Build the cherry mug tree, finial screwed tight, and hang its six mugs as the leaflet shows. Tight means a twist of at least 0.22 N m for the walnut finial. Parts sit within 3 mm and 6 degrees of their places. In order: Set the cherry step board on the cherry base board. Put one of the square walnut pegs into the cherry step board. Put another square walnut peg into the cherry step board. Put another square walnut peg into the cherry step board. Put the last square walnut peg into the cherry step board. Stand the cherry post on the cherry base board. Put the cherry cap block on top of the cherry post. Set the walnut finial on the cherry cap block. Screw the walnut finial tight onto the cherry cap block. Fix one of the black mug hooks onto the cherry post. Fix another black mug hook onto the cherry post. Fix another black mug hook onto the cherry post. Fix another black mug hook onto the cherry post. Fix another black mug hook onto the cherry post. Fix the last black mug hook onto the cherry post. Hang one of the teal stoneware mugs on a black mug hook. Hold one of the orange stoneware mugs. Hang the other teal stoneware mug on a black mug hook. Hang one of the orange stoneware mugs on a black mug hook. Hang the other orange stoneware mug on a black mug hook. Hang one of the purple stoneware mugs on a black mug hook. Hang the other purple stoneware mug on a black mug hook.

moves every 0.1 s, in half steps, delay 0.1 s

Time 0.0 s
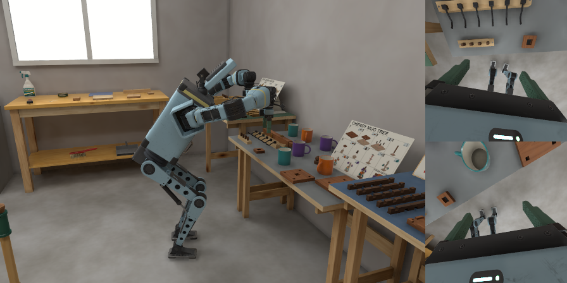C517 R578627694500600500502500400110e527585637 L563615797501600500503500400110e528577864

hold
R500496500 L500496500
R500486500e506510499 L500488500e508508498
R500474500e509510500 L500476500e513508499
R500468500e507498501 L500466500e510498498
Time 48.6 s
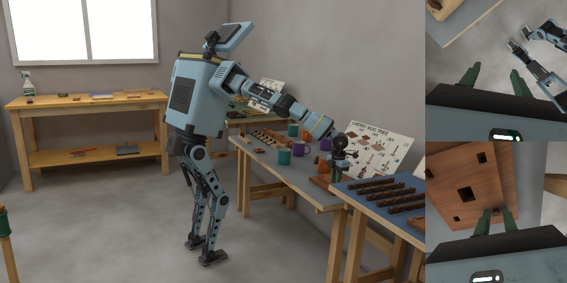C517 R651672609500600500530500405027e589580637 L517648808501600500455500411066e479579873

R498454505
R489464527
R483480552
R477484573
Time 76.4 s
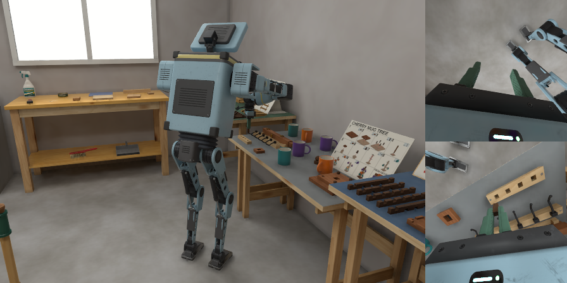C517 R566654806500600500495500600011e615579748 L481648799501600500506500400066e415579837

hold
hold
hold
B500498495
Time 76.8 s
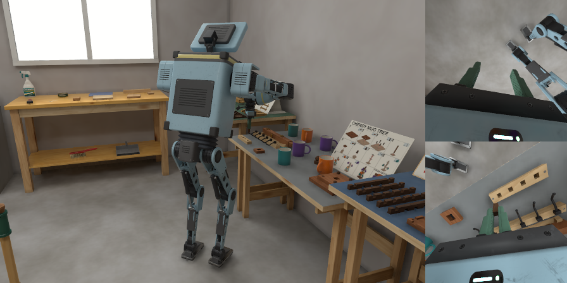C517 R566654806499600500495500600011e615579748 L481648799500600500506500400066e415579837

B500495487
B500492477
B501489468
B501485460
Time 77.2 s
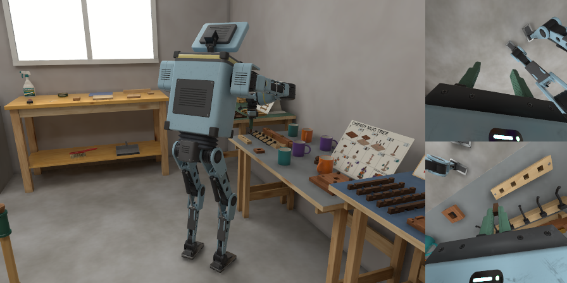C517 R572654801500600500500500600011e619579739 L487648799501600500501500400066e426579840

B501482453
B500480445
B500478438
B500476433
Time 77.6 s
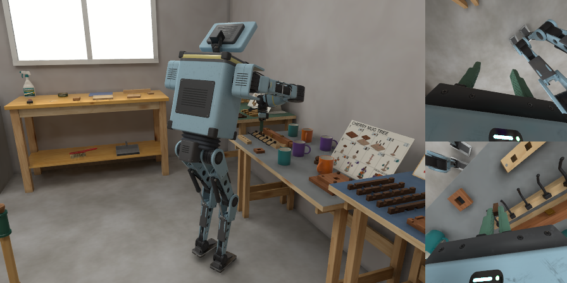C517 R591654783499600500516500599011e628579713 L506648794501600500485500401066e454579845

B501474429
B501473425
B500472422
B500471420
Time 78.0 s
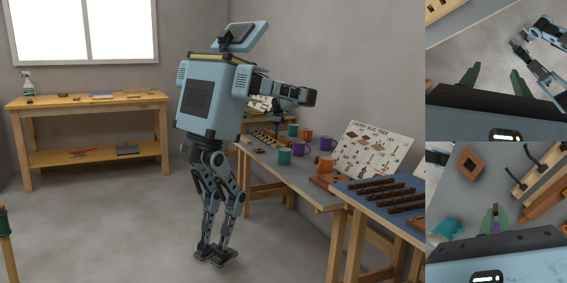C517 R612654754499600500537500593011e633579676 L532648783500600500464500407066e493579844

B500471420
B500471421
B500472423
B500473425
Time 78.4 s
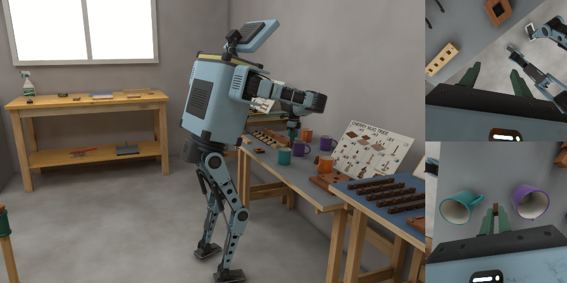C517 R627654716499600500559500581011e628579636 L557648765500600500442500418066e533579833

B500475429
B500476434
B501478440
B501481447
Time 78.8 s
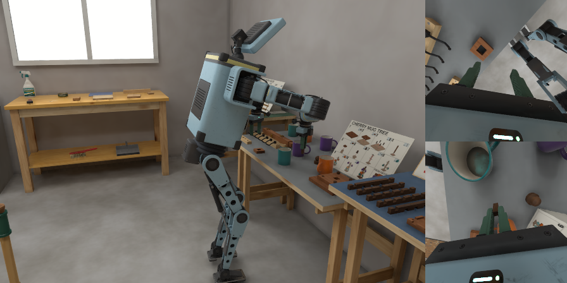C517 R632654681500600500575500567011e617579604 L574648744500600500426500433066e564579816

B501484454
B500486462
B500489471
B501493480
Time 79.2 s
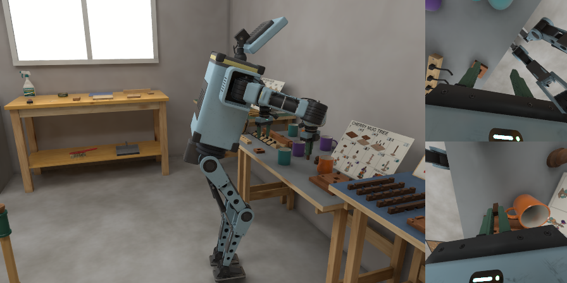C517 R632654660500600501583500556011e607579587 L582648729500600500418500443066e581579804

B501496489
hold
hold
hold
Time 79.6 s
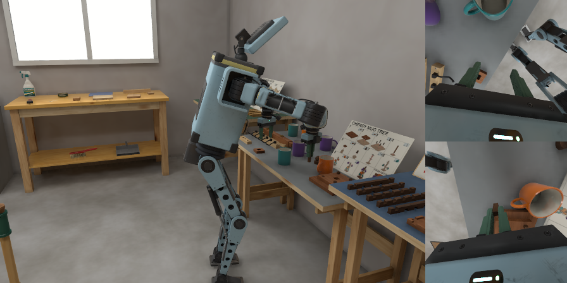C517 R631654655500600500584500554011e606579584 L584648726501600500416500445066e583579802

hold
hold
R512500479500508500500
R526502452500516500500
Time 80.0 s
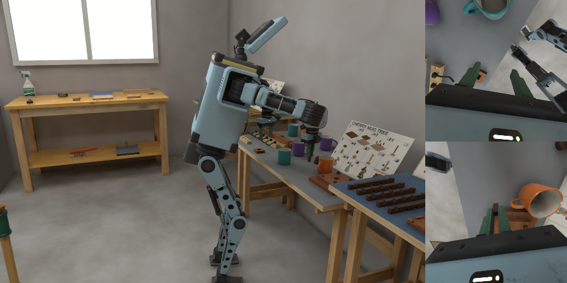C517 R632654654500600500586500552011e605579583 L584648726501600500416500445066e583579802

R542502425500524500500
R550504410500528500500
R546510419499526498500
R534520440499520498500
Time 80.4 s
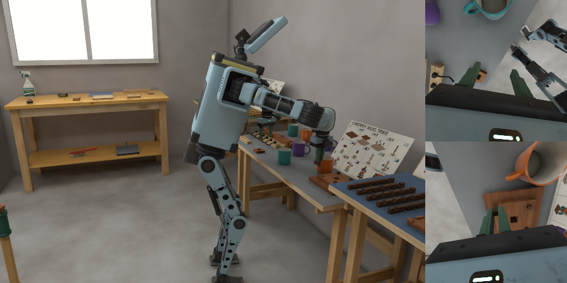C517 R642655636500600500594500535011e600579574 L584648726501600500416500445066e583579802

R518532467
R506540489e501512506
R500528500
R501510502500502500500
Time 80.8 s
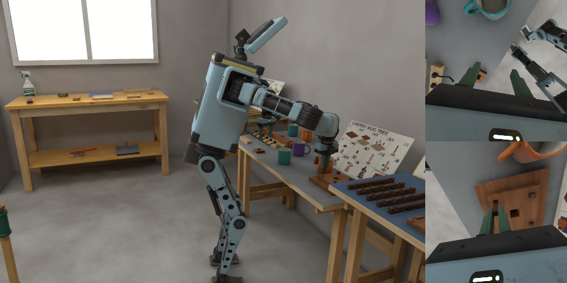C517 R644662632500600500595500531011e600581573 L584648726501600500416500445066e583579802

hold
hold
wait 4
R498504501
R497508499
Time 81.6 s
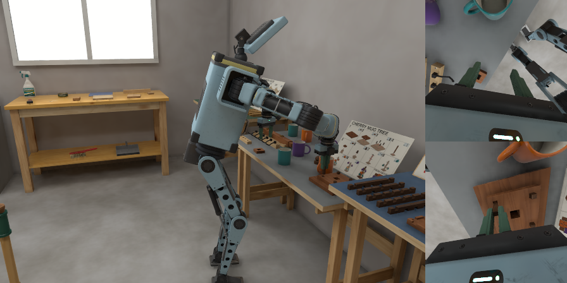C517 R644662632500600500595500530011e600581574 L584648726501600500416500445066e583579802

R499512498
R500512500
R500512500
R500510500
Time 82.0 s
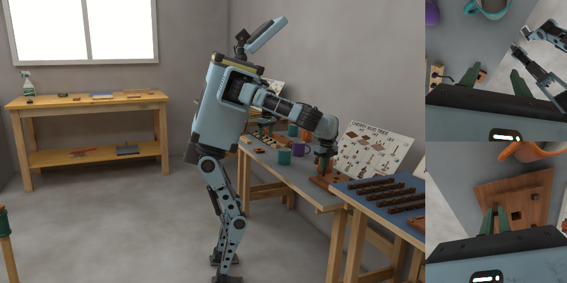C517 R644665632500600500595500530011e599582574 L584648726501600500416500445066e583579802

R500506500
R500504500
hold
R500500500
hold
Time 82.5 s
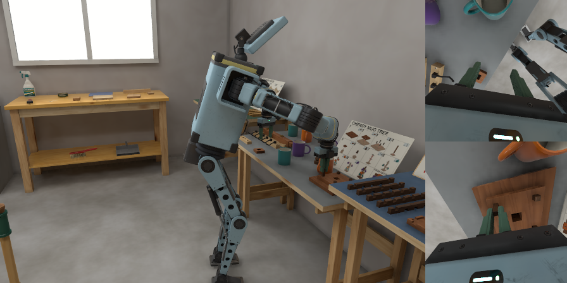C517 R644666632500600500595500530011e599583574 L584648726501600500416500445066e583579802

hold
R500512500
R500526500
R500532500
R500530500
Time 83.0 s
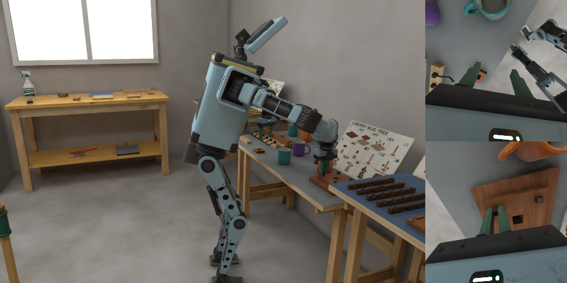C517 R644670632500600500595500530011e599585576 L584648726501600500416500445066e583579802

R499522498
hold
hold
R500502500500500500516
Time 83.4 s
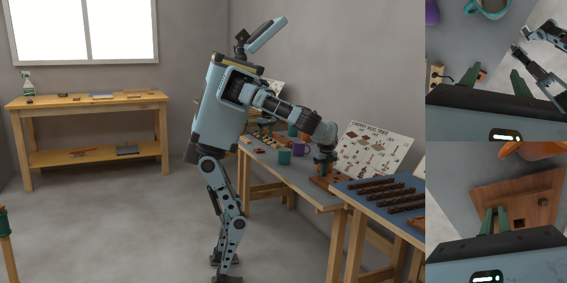C517 R644672632500600500595500530011e599586576 L583648726501600500416500445066e583579802

hold
hold
hold
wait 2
R500472500 L508502523499482503509
